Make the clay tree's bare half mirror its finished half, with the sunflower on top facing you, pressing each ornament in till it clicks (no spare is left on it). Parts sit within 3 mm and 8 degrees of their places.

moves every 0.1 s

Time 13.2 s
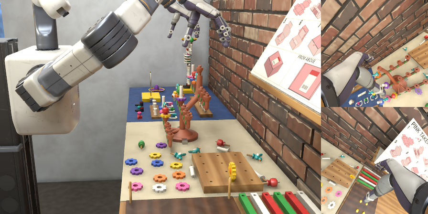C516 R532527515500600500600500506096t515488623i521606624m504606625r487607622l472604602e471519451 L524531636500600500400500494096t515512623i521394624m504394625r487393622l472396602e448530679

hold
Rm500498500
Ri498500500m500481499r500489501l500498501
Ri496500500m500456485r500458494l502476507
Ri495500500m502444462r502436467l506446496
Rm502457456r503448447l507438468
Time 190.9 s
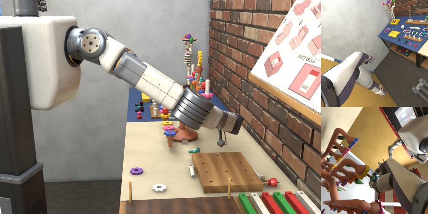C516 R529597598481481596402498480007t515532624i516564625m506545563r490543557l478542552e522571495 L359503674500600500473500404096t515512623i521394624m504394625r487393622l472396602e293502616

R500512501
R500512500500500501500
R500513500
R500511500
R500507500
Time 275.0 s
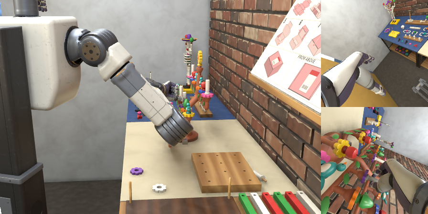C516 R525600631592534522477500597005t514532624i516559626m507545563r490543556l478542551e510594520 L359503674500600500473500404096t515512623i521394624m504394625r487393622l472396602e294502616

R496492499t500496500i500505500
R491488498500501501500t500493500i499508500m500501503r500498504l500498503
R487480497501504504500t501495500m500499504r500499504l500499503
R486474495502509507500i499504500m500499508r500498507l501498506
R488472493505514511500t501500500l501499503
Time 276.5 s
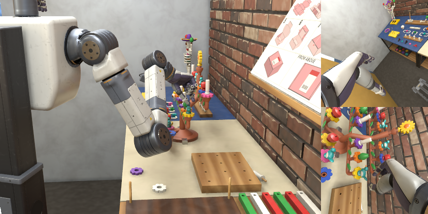C516 R531592591546586478556491582013t515527624i515567626m506543574r490541566l479539560e493605521 L359503674500600500473500404096t515512623i521394624m504394625r487393622l472396602e293502616

R540524449503517515500
R543526450502516514500
R545527452502515514500
R547528453502515514500
R547529455502515513500
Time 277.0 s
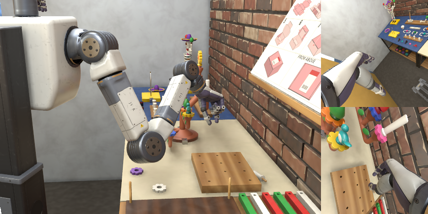C516 R551606566516595474577504564013t515527624i515567626m506543574r490541566l479539560e488607509 L359503673500600500473500404096t515512623i521394624m504394625r487393622l472396602e293502616

R548530456502515513500
R549530458502514513500
R550530459501514513500
R550532461501515513500
R551533462501516514500
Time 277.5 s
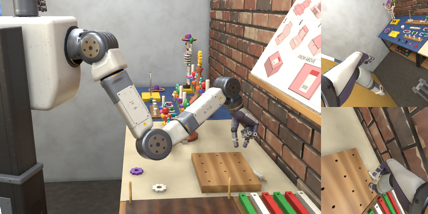C516 R573621546487596477587522544013t515527624i515567626m506543574r490541566l479539560e494604508 L359503673500600500473500404096t515512623i521394624m504394625r487393622l472396602e293502616

R550534465501517514500
R546533469501515512500
R540531475501513510500
R529523483500508506500
R518514490499504503500
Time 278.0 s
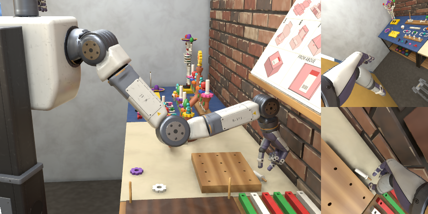C516 R590635534466593484589537526013t515527624i515567626m506543574r490541566l479539560e508594512 L359503673500600500473500404096t515512623i521394624m504394625r487393622l472396602e293502616

R509507496
R504503499
R502501500500500499500
R501500500
hold
hold
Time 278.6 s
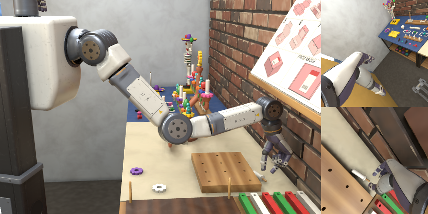C516 R593637532465592484589538525013t515527624i515567626m506543574r490541566l479539560e510593513 L359503673500600500473500404096t515512623i521394624m504394625r487393622l472396602e293502616

hold
R499503500500501499500t500503499i500496499
R498506499501501498500t502515496i502484495m500500498r500500498l500500498
R496512498501501496500t500504499i500496499m500500501r500499500l501500500
R495515497502501495500t501515496i502486495m500500499r500500498l500501499
R495516497t499495503i499506503m500500501r500500501l500500501
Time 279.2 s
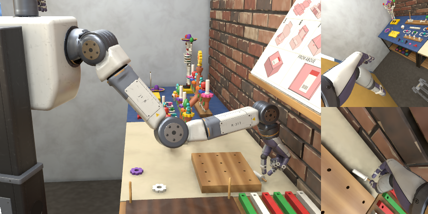C516 R592641532469594486591533524000t516536622i516557623m506543574r490540566l479539559e506596512 L359503673500600500473500404096t515512623i521394624m504394625r487393622l472396602e294502616

R495515498501501498500t501506499i501494499m500500499r500500499l500500499
R497511499t499492503i498509503m500500501r500500501l500500501
R498508499500500499500i499505501
hold
hold
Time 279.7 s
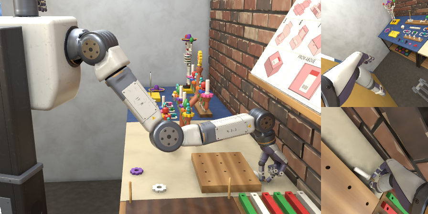C516 R591646531471595487592531524005t515532624i516561625m506544574r490540566l478539560e503598511 L359503674500600500473500404096t515512623i521394624m504394625r487393622l472396602e293502616

hold
hold
Rt500506500i500497501
hold
Ri500496500
Rt501504499i501496499
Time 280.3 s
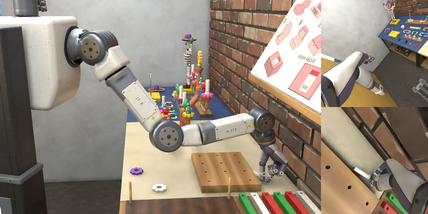C516 R591645531472595487592531524000t515537625i516558626m506544574r490540566l478539560e503598511 L359503673500600500473500404096t515512623i521394624m504394625r487393622l472396602e293502616

Rt501507498i501492498m500500498r500500498l501500499
Rt501511496i502488496m500500497r500500497l501500497
R501500501500500499500t501512496i502488496m500500497
R502500501501500498500t501512496m500500497r500500497
R504499501502500495500i502489496m500500497r500500497l501500498
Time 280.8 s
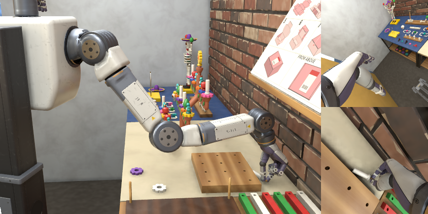C516 R591645532473596487593529524000t515539624i516556625m506544570r490540562l479539557e503598511 L359503674500600500473500404096t515512623i521394624m504394625r487393622l472396602e293502616

R506499500502500492500m500500497l501500498
R508499500503500489500t501510496i501490496m500500497r500500497l500500498
R509499501503500488500t501509497i501491497m500500497l500500498
R509499501504500488500t501508497i501492497m500500497r500501497l500500498
R508501501503500489500m500500497l500501498
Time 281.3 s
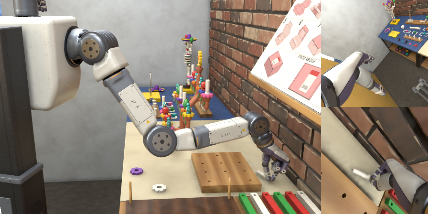C516 R596645532491599492596511525000t515539624i516556625m506544566r490541559l479540553e498601510 L359503673500600500473500404096t515512623i521394624m504394625r487393622l472396602e293502616

R506501500502500492500m500500497r500501498l500501498
R503501500501500495500t502509497r499501498
R502500500501500497500t502510497i501490497m500501498l500501499
Rt502511496i502490496r499501499l500501499
Ri502489496r500501499
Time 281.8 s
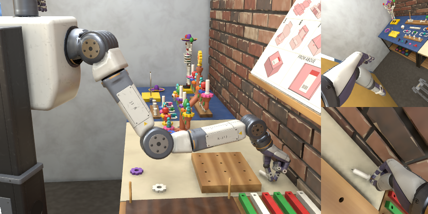C516 R597645532498600494597504526000t515539624i516555625m507545563r490542556l478541551e496603510 L359503673500600500473500404096t515512623i521394624m504394625r487393622l472396602e294502616

Rt502509497i502491496
hold
hold
Rt502511496i501489496r500501500
hold
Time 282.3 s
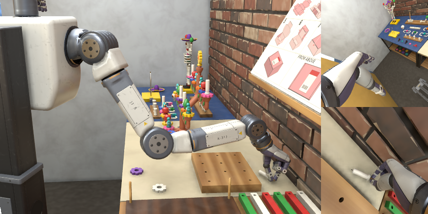C516 R597645532498600494597504526000t515539624i516556625m507545563r490543556l478541551e496603510 L359503673500600500473500404096t515512623i521394624m504394625r487393622l472396602e293502616

hold
Rt501506498i501494498
Rt500499500i501500500r500499500
Rt500498500i500502500
R500498501t500496500i500504500
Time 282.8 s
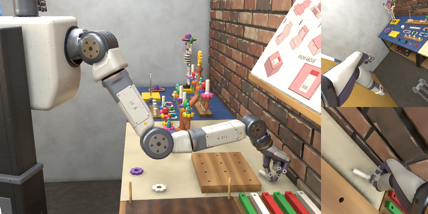C516 R597645532498600494597504526000t514537624i516557625m507545563r490542556l478541551e496603510 L359503673500600500473500404096t515512623i521394624m504394625r487393622l472396602e293502616

R499493501t500489500i499510500m500500502r500499502l500499501
R498487502t501489500i499510500m500497504r500499504l501497503
R495481505500498499500i499507500m500500505l500498505
R492479511501495499500m500498506r500499507l500499503
R491484517501493499500m500500503r500499505l500500502
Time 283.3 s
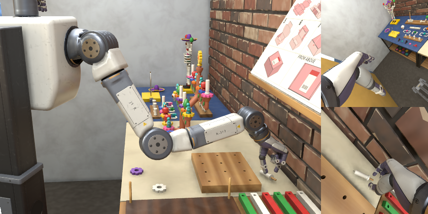C516 R595638535499600494596502529014t515526624i515568625m507543569r490540562l478539555e495603509 L359503673500600500473500404096t515512623i521394624m504394625r487393622l472396602e293502616

R492491519501492499500m500500502r500499504l501500502
R495498517501493499500t500500501m500500502r500500502
R498502512501495499500r500500502
R499503507m500500502l500500502
R500502503501499500500m500500502
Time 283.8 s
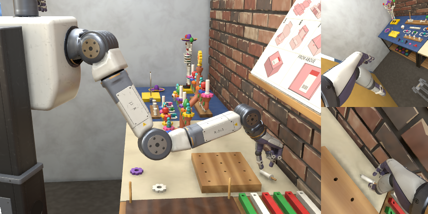C516 R594637542501600496593501537014t515526625i515568625m507543571r490540566l479539558e494604510 L359503673500600500473500404096t515512623i521394624m504394625r487393622l472396602e293502616

R500500501m500500502l500500502
Rm500500502
R500500500
Rm499501501
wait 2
R501503500500499500500
R502506501m500500501
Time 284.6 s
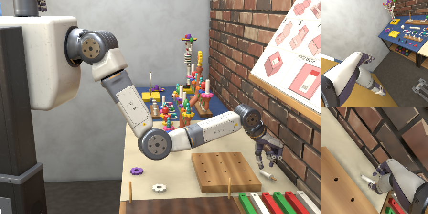C516 R594638542501600496593501538014t515526625i515568625m506543574r490540566l479539559e494604510 L359503673500600500473500404096t515512623i521394624m504394625r487393622l472396602e294502616

R503511501500499499500
R503514502
R501517501
R501515501500499500500
R500512500
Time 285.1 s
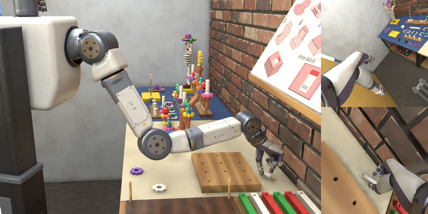C516 R595644542502600496592500539014t515526625i515568625m506543574r490540566l479539559e494604511 L359503674500600500473500404096t515512623i521394624m504394625r487393622l472396602e293502616

R501507500
hold
hold
hold
hold
R500501500t500506500i500496500
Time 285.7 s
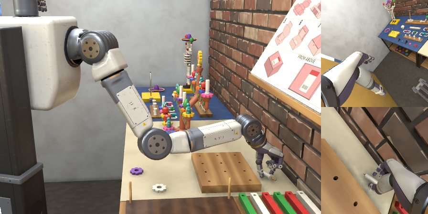C516 R595646542502600496592500540014t515526625i515568625m506543574r490540566l479539559e494604511 L359503673500600500473500404096t515512623i521394624m504394625r487393622l472396602e293502616

hold
Ri500496500
Rt500505500i500496500
Rt500505500i500496500
Rt499505500i500496500
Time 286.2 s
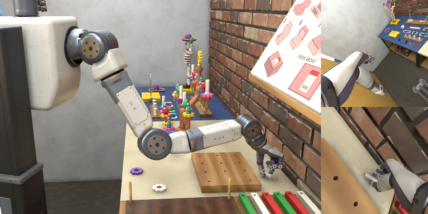C516 R595646542502600496592500540004t515534625i516562626m506543574r490540566l479539559e494604511 L359503673500600500473500404096t515512623i521394624m504394625r487393622l472396602e293502616

Rt500502499i500499499
Rt500507497i501493498m500500499r500500499l500500499
R500498500t501514495i502487496m500500497r500500497l501500497
R500494500t502517494i503483494
R501488500497498499500m500500497r500500497
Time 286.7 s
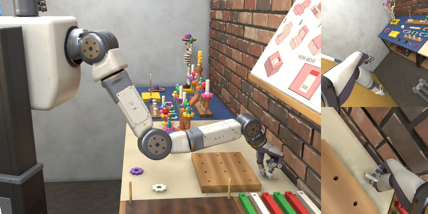C516 R595645542502600496592500540001t515536624i516561625m506543572r490540564l479539557e494604511 L359503674500600500473500404096t515512623i521394624m504394625r487393622l472396602e293502616

R502485500494495497500m500500497r500500497l501500497
R504486501489490495500m500500497
R504489501485486494500m500500497r500500497
R504492501482483492500m500500497r500500497l500500498
R503493501480481490500
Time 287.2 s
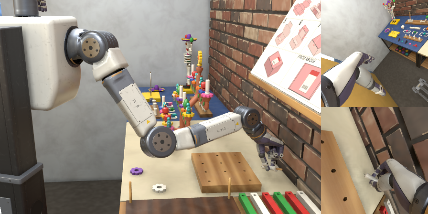C516 R597639542514596475582502557001t515536624i517561625m506544567r491540559l479539553e497601507 L359503674500600500473500404096t515512623i521394624m504394625r487393622l472396602e293502616

R500493502479480489500m500500497r499501497l500501498
R498492503479480489500
R495491503479480489500m500500497l500501499
R492489502479480488500
R490488502480480488500m500501498r500501499l500501499
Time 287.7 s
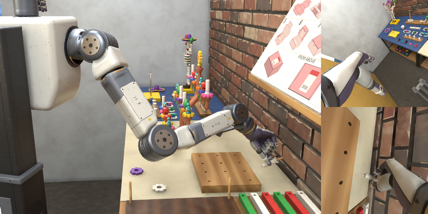C516 R596634542544577453560514579001t515536624i517561625m506544564r490541557l479540552e497599498 L359503674500600500473500404096t515512623i521394624m504394625r487393622l472396602e293502616

R488487503480480487500
R485486503479480487500
R483486503480481487500t503517494r500502499l500501500
R482485503480482487500
R481485503480482486500
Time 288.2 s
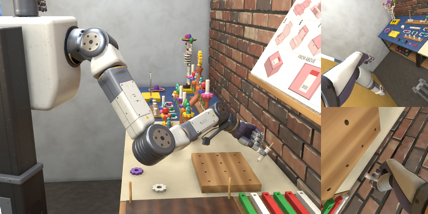C516 R590625544574546451538533587002t516536624i517561625m506545563r490543556l478542551e494595486 L359503673500600500473500404096t515512623i521394624m504394625r487393622l472396602e293502616

R479485504479482485500
R477485504479483485500
R475485504479484485500
R474484504479484484500
R473485505479484483500
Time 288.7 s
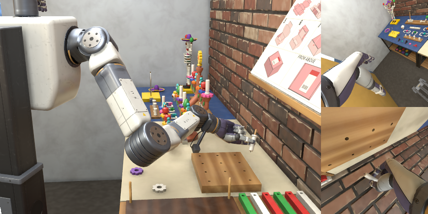C516 R579616546593509465525555580002t516536624i517561625m506545563r490543556l478542551e490590475 L359503674500600500473500404096t515512623i521394624m504394625r487393622l472396602e294502616

R472486505479484483500
R471487506479484483500
R473488505480485484500
R482492504487491489500
hold
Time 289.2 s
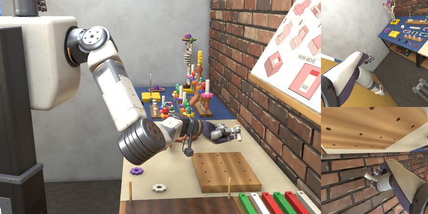C516 R567610550597479488523571566002t516536624i517561625m506545563r490543556l478542551e487585467 L359503673500600500473500404096t515512623i521394624m504394625r487393622l472396602e293502616

hold
R501500500500500500500
hold
R494498501496497497500
R483494503488492490500
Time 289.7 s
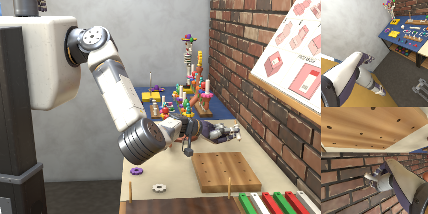C516 R566609550597476491524573564002t516536624i517561625m506545563r490543556l478542551e487585467 L359503673500600500473500404096t515512623i521394624m504394625r487393622l472396602e293502616

R473491505482488484500
R468490507479486482500
R468492508479486481500
R468493509480487479500
R468494510481488478500
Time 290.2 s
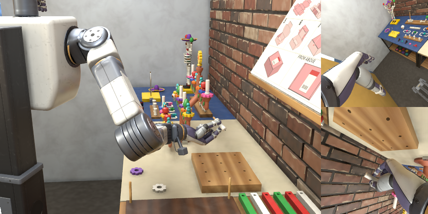C516 R550604555583450525537582544002t516536624i517561625m506545563r490543556l478542551e485580461 L359503673500600500473500404096t515512623i521394624m504394625r487393622l472396602e293502616

R468495510481489478500
R468497511481489478500
R469499512481490478500
R469500513481490478500t504516494
R471501514480490479500
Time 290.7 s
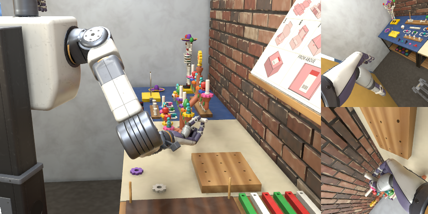C516 R534603563555438556560576526002t517536624i517561625m506545563r490543556l478542551e486578460 L359503673500600500473500404096t515512623i521394624m504394625r487393622l472396602e293502616

R472502514480490478500
R473503515480491478500
R474504516481491478500
R475505519481491477500t501516494
R477506521482491476500e512502509
